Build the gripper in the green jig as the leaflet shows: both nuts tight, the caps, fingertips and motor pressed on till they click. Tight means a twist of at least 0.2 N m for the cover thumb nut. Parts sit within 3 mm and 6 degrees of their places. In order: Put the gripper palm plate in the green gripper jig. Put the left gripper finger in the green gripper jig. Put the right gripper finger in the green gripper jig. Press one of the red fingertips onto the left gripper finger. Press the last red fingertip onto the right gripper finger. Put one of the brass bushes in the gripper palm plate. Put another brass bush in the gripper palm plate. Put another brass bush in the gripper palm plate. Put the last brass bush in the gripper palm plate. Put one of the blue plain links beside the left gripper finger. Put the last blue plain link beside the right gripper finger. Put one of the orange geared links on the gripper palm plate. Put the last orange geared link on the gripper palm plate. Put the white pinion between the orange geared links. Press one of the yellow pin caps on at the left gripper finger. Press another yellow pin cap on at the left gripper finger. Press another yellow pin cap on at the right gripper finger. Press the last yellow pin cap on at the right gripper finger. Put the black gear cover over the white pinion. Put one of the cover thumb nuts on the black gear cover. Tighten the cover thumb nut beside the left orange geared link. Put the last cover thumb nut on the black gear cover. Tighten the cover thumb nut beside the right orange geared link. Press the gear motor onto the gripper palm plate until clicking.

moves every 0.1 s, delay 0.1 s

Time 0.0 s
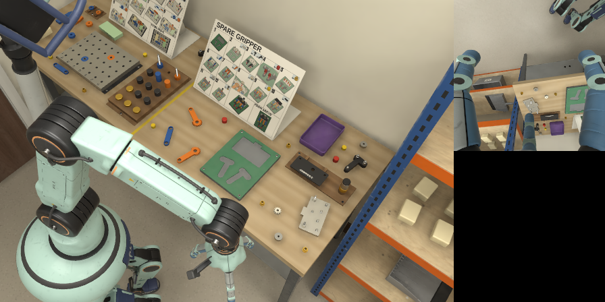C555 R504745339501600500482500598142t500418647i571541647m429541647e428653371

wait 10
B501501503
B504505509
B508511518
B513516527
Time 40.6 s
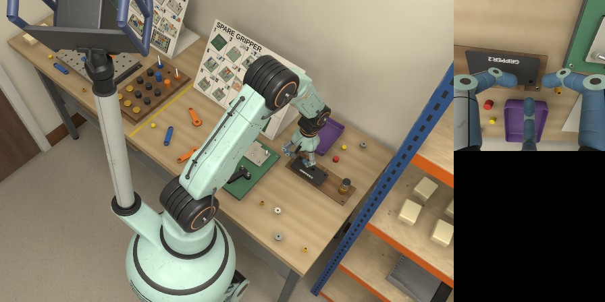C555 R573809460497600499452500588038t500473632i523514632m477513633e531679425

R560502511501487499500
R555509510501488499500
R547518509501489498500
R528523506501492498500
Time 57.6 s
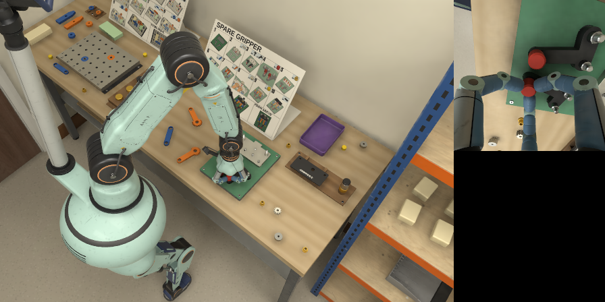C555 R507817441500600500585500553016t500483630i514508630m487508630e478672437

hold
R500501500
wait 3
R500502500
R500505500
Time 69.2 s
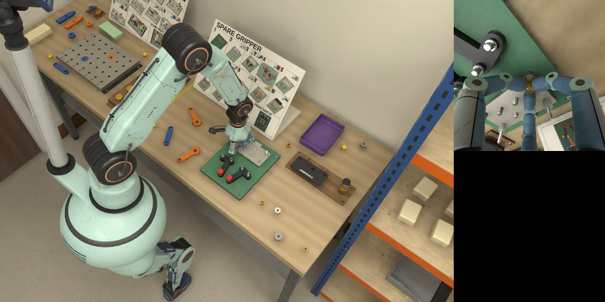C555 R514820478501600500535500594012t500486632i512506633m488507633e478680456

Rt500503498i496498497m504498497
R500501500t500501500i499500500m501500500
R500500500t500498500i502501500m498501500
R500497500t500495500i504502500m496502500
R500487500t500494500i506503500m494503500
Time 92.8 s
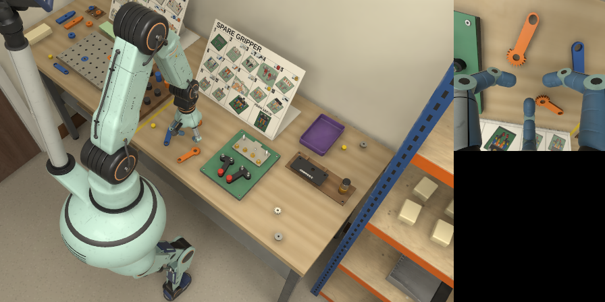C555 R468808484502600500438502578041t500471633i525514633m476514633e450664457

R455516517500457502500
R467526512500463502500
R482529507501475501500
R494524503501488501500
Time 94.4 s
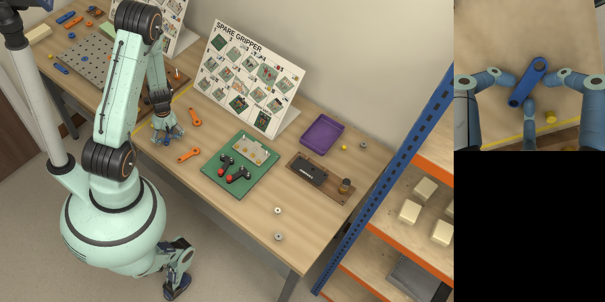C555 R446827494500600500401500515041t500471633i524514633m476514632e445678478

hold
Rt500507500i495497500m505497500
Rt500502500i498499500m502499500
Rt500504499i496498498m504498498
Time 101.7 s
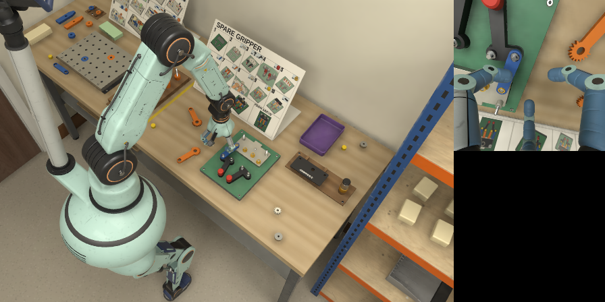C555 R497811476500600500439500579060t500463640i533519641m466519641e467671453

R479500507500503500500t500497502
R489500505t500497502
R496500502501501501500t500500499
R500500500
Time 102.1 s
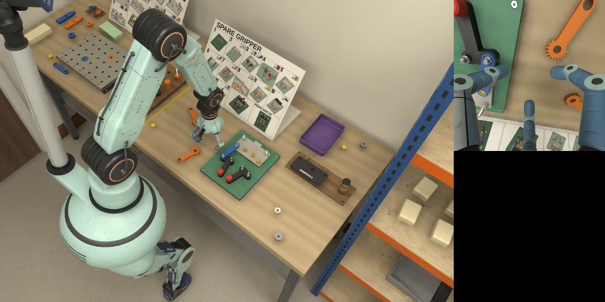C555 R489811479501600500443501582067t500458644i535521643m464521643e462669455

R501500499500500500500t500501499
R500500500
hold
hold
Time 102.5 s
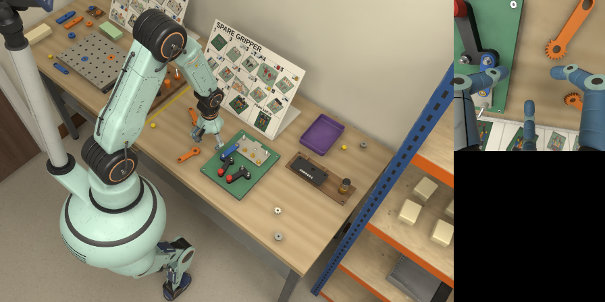C555 R489811479500600500443500582066t500459643i535521643m464521643e463669455

B500502500
B500507500
B500513500
B500519500
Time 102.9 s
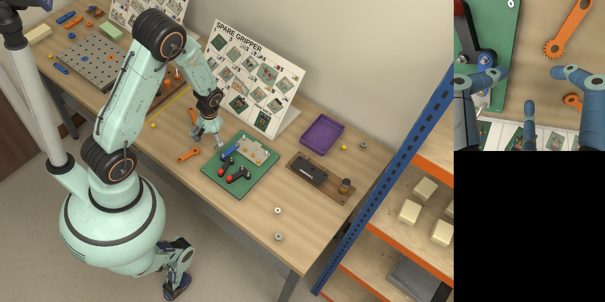C555 R488811480500600500443500582066t500459643i535521643m464521643e462669456

B500524500
B500528500
B501531500
B501533500
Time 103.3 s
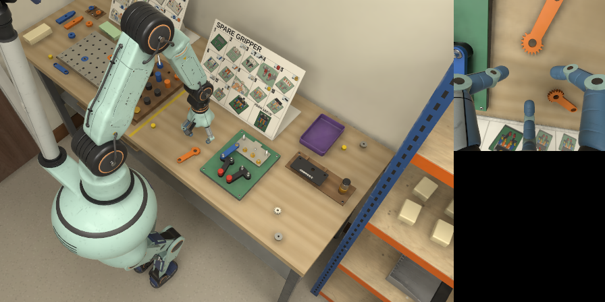C555 R480811487500600500443500582066t500459643i535521643m464521643e454669462

B500534500
B500535500
B500536500
B500535500
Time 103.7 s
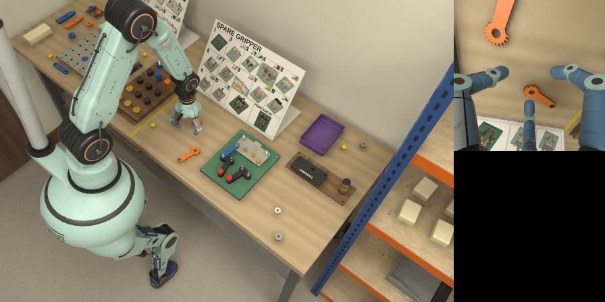C555 R468811497500600500443500582066t500459643i535521643m464521643e442669472

B500534500
B501531500
B501528500
B500523500
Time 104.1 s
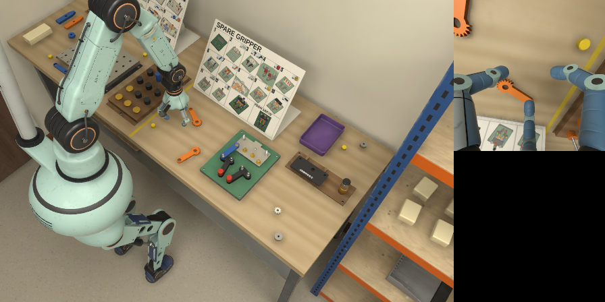C555 R457811507500600500443500582066t500459643i535521643m464521643e431669481

B500519500
B500514500
B500509500
hold
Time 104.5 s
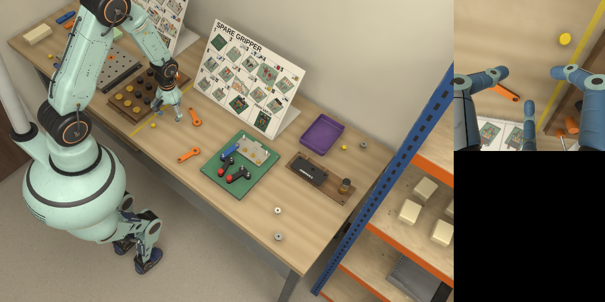C555 R451811511501600500443500582066t500459643i535521643m464521643e424669487

hold
hold
R499487500500503500500
R496473502500506500500
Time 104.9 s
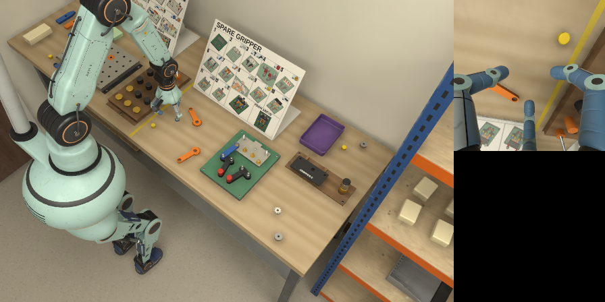C555 R451811511500600500444500583066t500459643i535521643m464521643e424669487

R482467509500509500500
R466468517500512500500
R452479525500514500500
R443492529500515500500
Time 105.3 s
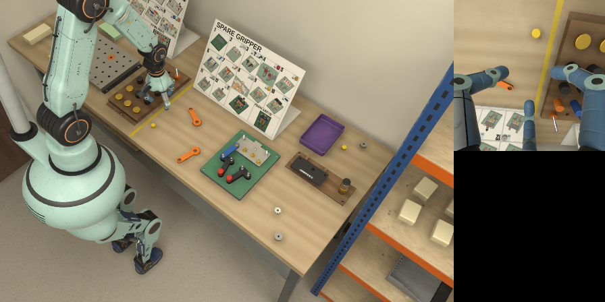C555 R440797517501600500457500590066t500459643i535521643m464521643e412661481

R441499530500515501500
R441501530500515501500
R439501530500514501500
R440501531500514501500
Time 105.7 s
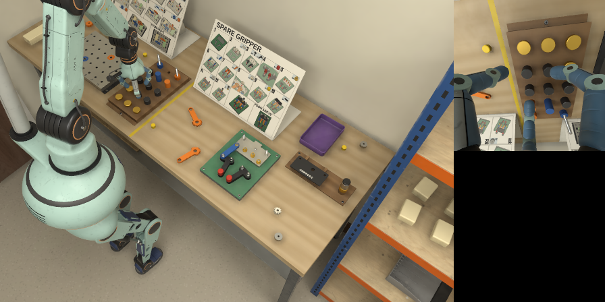C555 R415796530502600500479501598066t500459643i535521643m464521643e402659485

R439501531501515501500
R440501531501515501500
R440501531501514502500
R440501530500514502500
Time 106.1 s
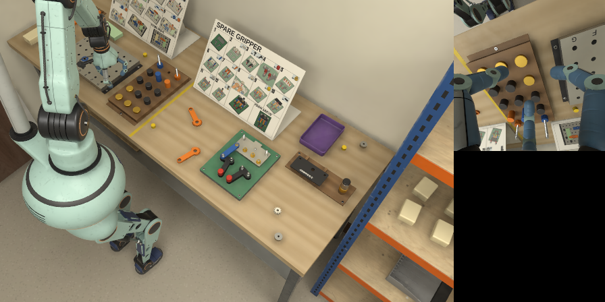C555 R388796543502600500501500600066t500459643i535521643m464521643e392661492

R440501531500515501500
R439501531501515501500
R440501531501514501500
R439501531501514501500
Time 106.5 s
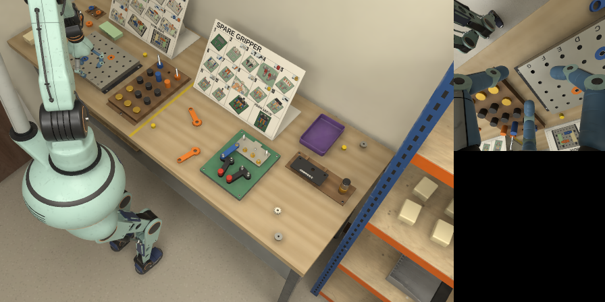C555 R362796556501600500523500597066t500459643i535521643m464521643e381666501

R439501531500515501500
R439503531500515501500
R441509530501514501500
R446518528501514501500
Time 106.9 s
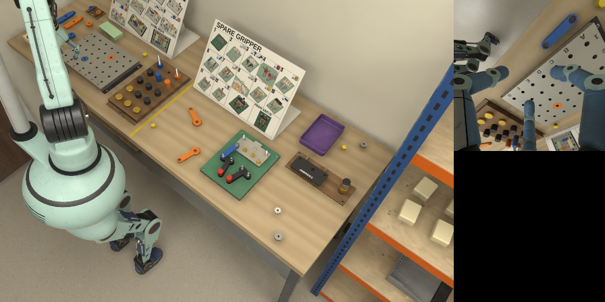C555 R336796569501600499543500590066t500459643i535521643m464521643e367675510

R462535520501514501500
R480549511501513501500
R492546505501509501500
R497535501501505501500
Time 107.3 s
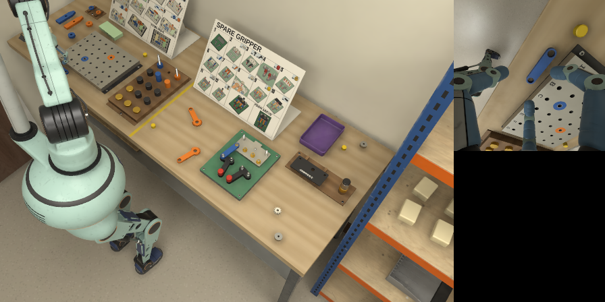C555 R321812576501600499560500580066t500459643i535521643m464521643e356690520

R500518500
R501507500
hold
hold
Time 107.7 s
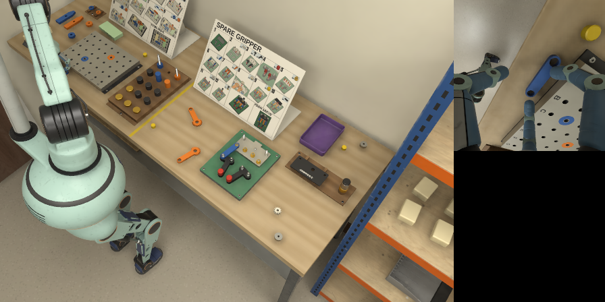C555 R321819577500600500563500578066t500459643i535521643m464521643e354696523

R496505501
R493509503
R495509502
R498506501
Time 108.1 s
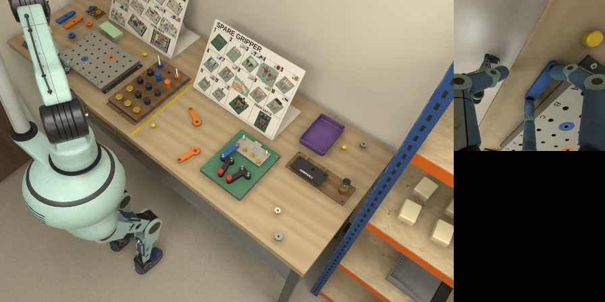C555 R319821577500600500562500578066t500459643i535521643m464521643e353698524

hold
R499501498
R496501495i501500501
R494501493
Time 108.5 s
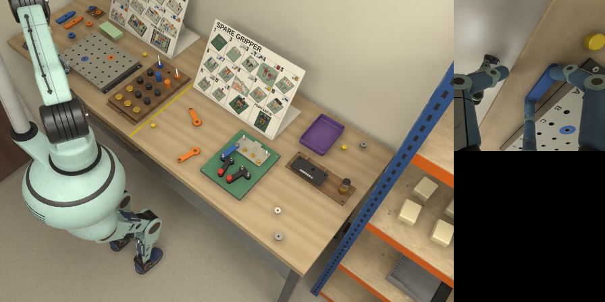C555 R319822577500600500563500578066t500459643i535521643m465521643e352699524

R494501492i501499501
R494500492
R496497495
R499495498m499499501
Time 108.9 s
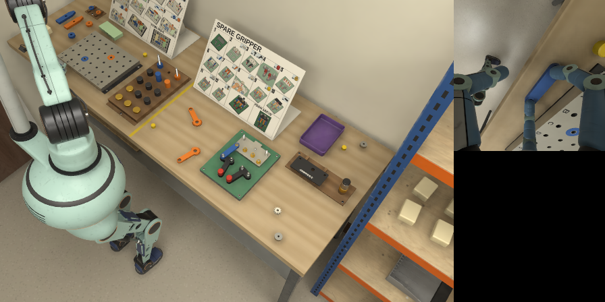C555 R316822574500600500562500578066t500459643i535521643m465521643e351698523

R500496500
hold
Rm501500500
hold
Rt500503497i495497493m505498493
R502500502t500509493i490494489m510495489
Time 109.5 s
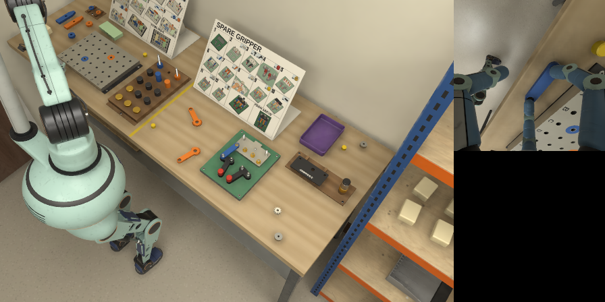C555 R316821574500600500562500578066t500459643i536520644m464520644e351697522

R503501504t500512490i490495490m509495490
R504502505t500507496i499500501m501500501
R505503506t500496501i499500498m502499498
R506503507t500501498i498499498
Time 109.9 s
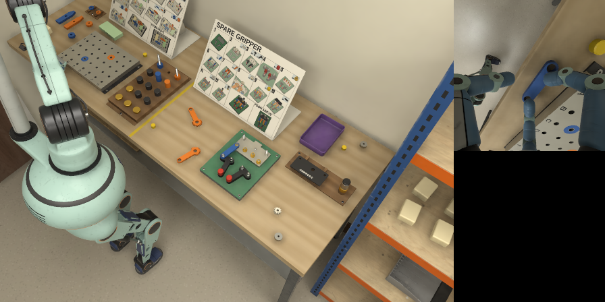C555 R317821575500600500562500578045t500470635i526515634m473515634e351698523

R506503507t500501501i499499498m502499498
R506504506t500498501i499499499m501499499
R505505505t500500499
R503506503t500501497i496498498m504498498
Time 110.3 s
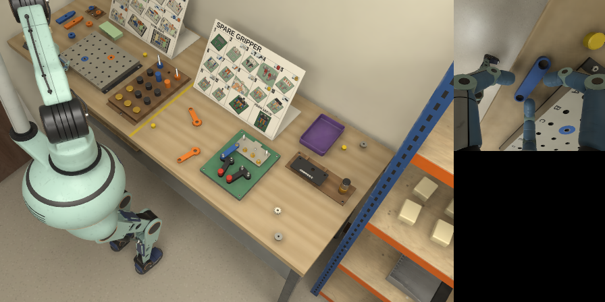C555 R320823578500600500562500578044t500469637i526515633m474515633e353699524

R501507502t500504496i499500500m501500500
R501507501t500501498i497499499m503499499
R500506500t500502499i501501501m499500501
Rm499500500
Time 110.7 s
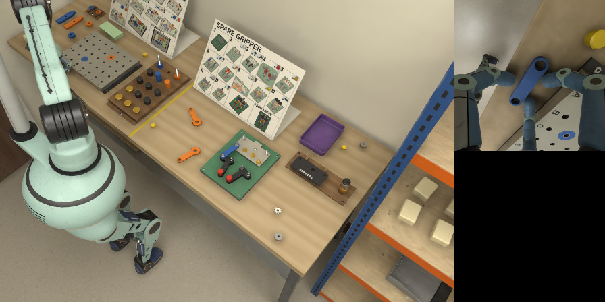C555 R321826579500600500562500578040t500470633i524514632m477514632e353702526

hold
Rm498501500
hold
Rt500506500i496497500m505497500
Rt500512500i491494500m510494500
hold
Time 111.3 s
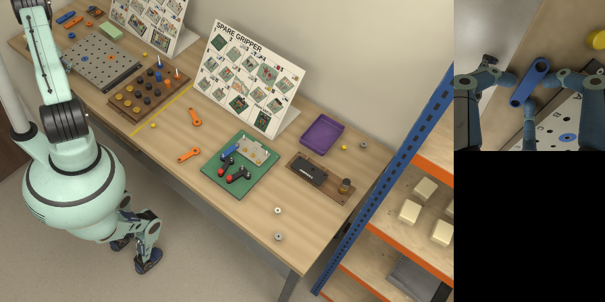C555 R320826579500600500562500578039t500473633i523514632m476514632e352702526

Rt500499499i499499499m501500499
Rt500500497i499498497m501498497
Rt500501497i498497496
Rt500504498i497497498m503497498
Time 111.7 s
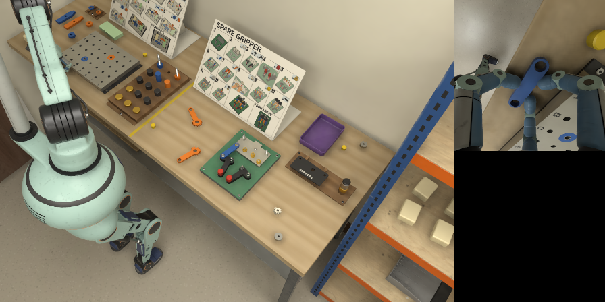C555 R320826579500600500562500578028t500477632i518511632m482512632e352702526

Rm502497499
R500498500t500504499
R500486500t500504499i498497499
R500471500
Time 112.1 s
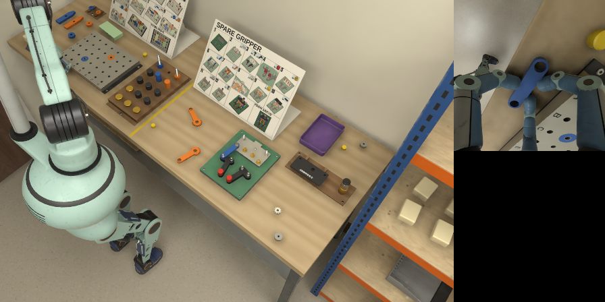C555 R320826579500600500562500578026t500478632i517511631m483511631e352702526

R501455500500504500500
R505446497500508500500
R521449487499510499500
R538461476499511499500
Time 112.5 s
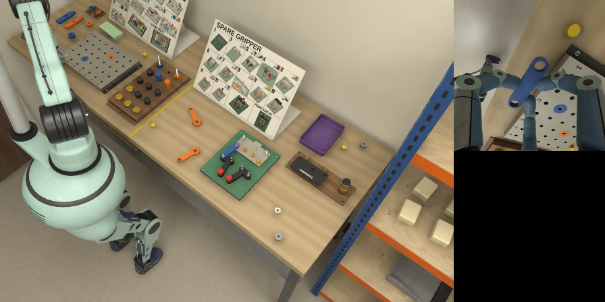C555 R321808579500600501567500574026t500478632i517511631m483511631e356690520

R550479469499511500500
R555493466499511500500
R557499465499511500500t500505498i499496499m501496499
R558500464500511499500
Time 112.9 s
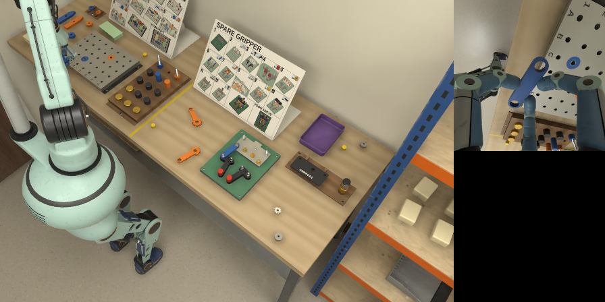C555 R341798566500600500578500562026t500478632i517511631m483511631e369674509

R558500463500511499500
R558500464499511499500
R558500465499511500500
R557500465499511500500
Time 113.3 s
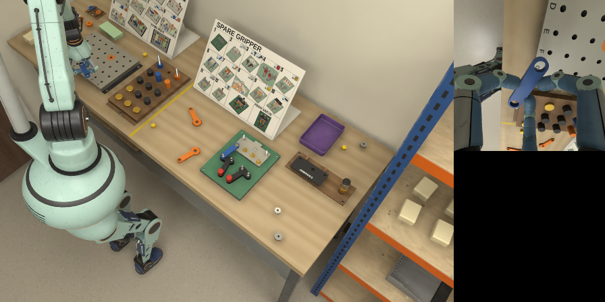C555 R367798551500600501587500549025t500478632i517511632m483511631e382666500

R557500464499510499500
R557500465499510499500
R557500465500511499500t500504498i497497498m503498498
R558500465500511499500
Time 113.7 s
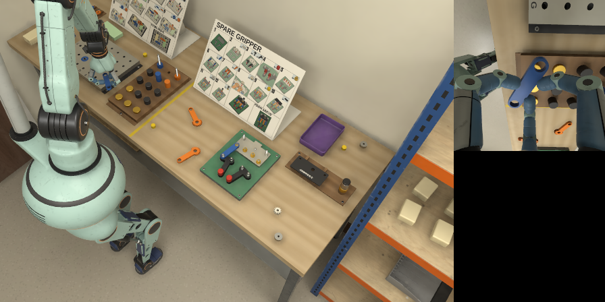C555 R392798536499600500594501534025t500478632i517511632m483511631e393660490

R557500465499511499500
R557500465499511499500
R558500465499511499500
R558500466499511499500
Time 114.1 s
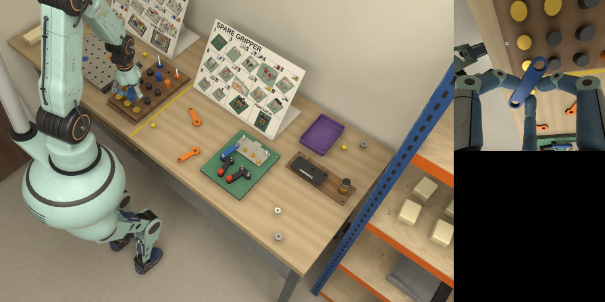C555 R417798520499600501598501518024t500478632i516511631m484511631e402658482

R558500466499511499500
R558500466499510498500m501496499
R558501465499510498500
R558501466499511499500
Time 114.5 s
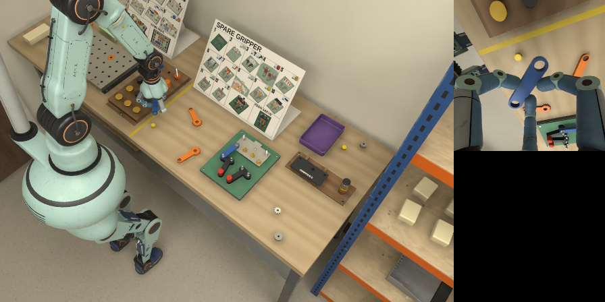C555 R442798505499600501600501501024t500478632i515511631m484511631e412659476

R558500466499511499500
R560500465499511499500m502498498
R559501465499511499500
R558501466499510499500
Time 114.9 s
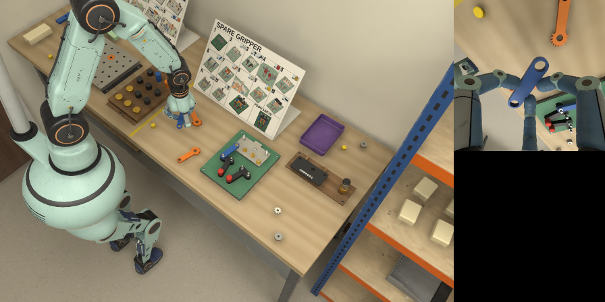C555 R468797489499600501599501485024t500478632i515511631m484511631e423662471

R560500465499511499500
R560500465499511499500
R560501464500511499500
R560501465500511499500
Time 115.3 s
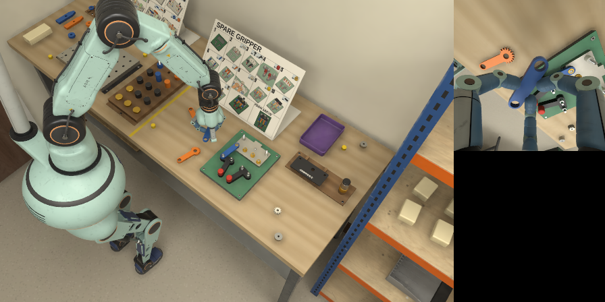C555 R493797474499600500595501469024t500478632i515511631m484511631e437669465

R559502466499510499500
R557505466499510499500
R551517469499511499500
R540530476500510499500
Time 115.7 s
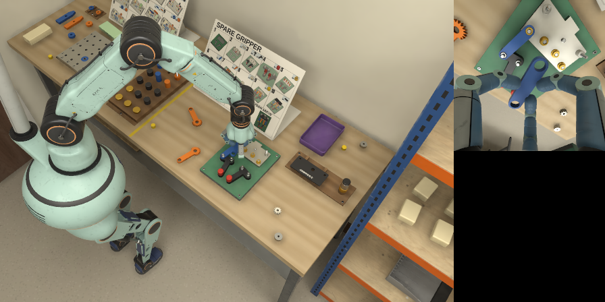C555 R518798459499600500589501454024t500478632i515511631m484511631e451680458

R523534487500506499500m501497499
R509530496499503499500
R502519500499502499500
R500509501500501499500
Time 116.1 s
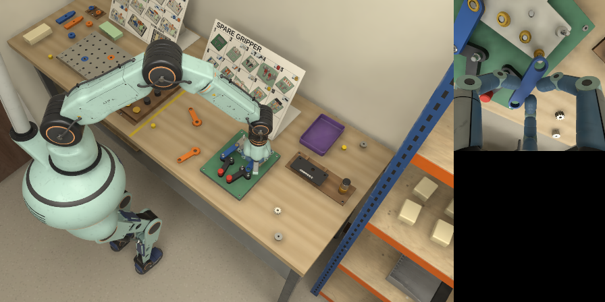C555 R529811452499600500583501445024t500478632i515511631m484511631e462693454

hold
hold
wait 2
R500501500
R501503500501500499500
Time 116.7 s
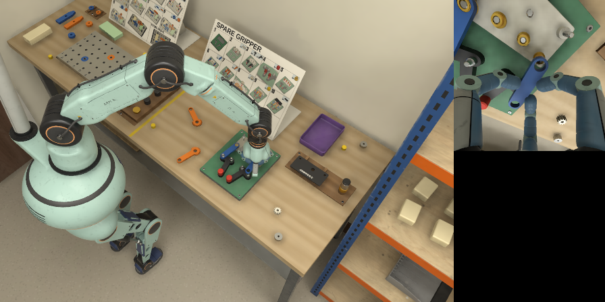C555 R529813452500600500583500444024t500478632i515511631m484511631e463694454

R501504500m500496499
R501505499502501499500
R501505500
R501505499501500499500m502498499
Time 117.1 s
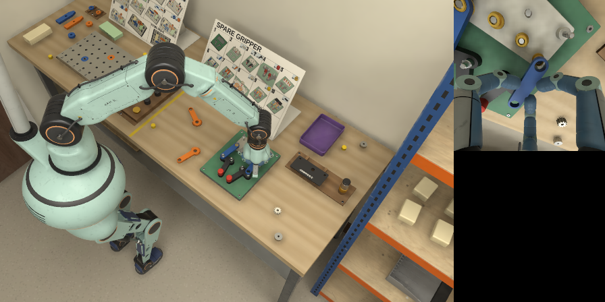C555 R530815452501600502583500444024t500478632i515511631m484511631e463695454

R500506499
R499505499
R500503500
R501502501
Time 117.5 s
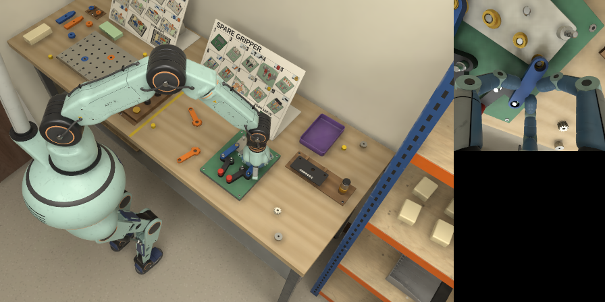C555 R530817452502600503583500444024t500478632i515511631m484511631e464696453

hold
R499502501
R499504500
R500504500
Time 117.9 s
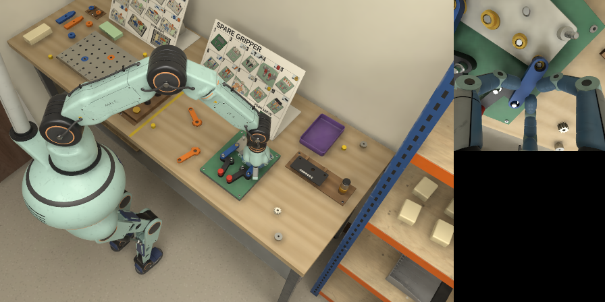C555 R530818452502600503583500444023t500478632i515511631m485511631e464697454

hold
hold
R500500500t500503499i499498499m501497499
Rt500501500i500499500m500499500
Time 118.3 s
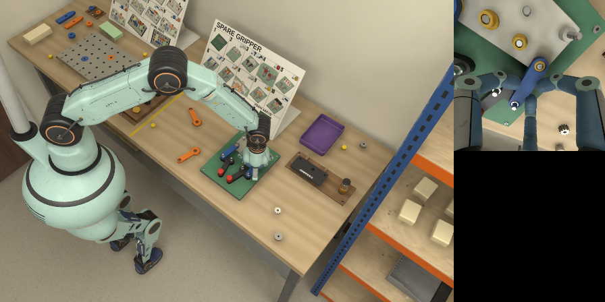C555 R530819452502600503583500444023t500478632i515511631m485511631e465697454

Rt500499500i501500500m499500500
Rt500497500i503501500m497502500
Rt500495500i504502500m496502500
hold
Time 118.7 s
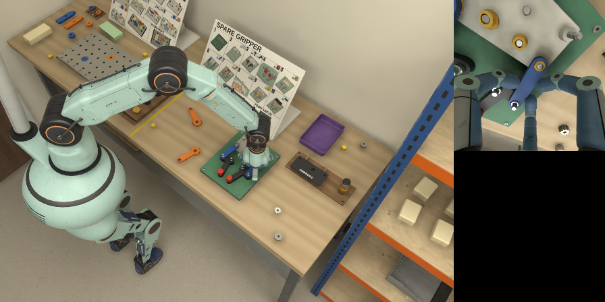C555 R530819452502600503583500444027t500476632i516511631m483512631e465697454

Rt500499500i504502501m497501501
Ri504501501m497501501
Rm497500501
Ri503500501
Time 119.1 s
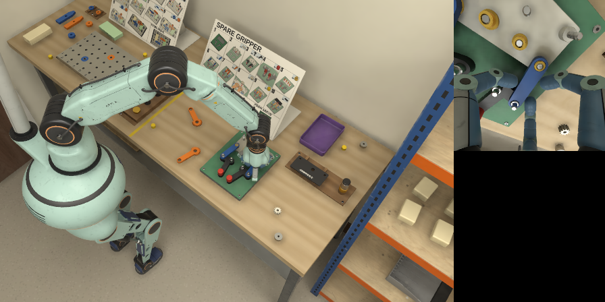C555 R530819452502600503583500444034t500474632i521513632m480513632e465697454

Rm498500501
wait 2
R498489500t500498500i502501500m498501500
R493478502m498501500
R475478506500503500500
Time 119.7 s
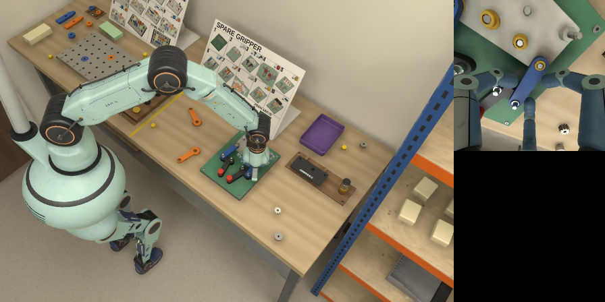C555 R530818452502600503583500444037t500474632i523513632m477514633e464696454

R456484510500506501500
R445492513499508501500
R441498515499509501500
R439500515499509502500
